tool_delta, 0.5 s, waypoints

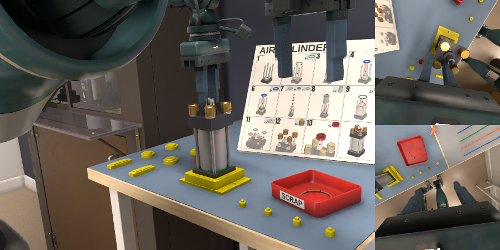R 158 59 529, 1 100 0, 49 0 -87, 78. L 35 135 824, 0 100 1, -64 0 -77, 26. Base. Camera 310, -2 22 97, 100 8 0

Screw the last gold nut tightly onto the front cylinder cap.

R500500500500500500500 L500500501500500498491 B500500500
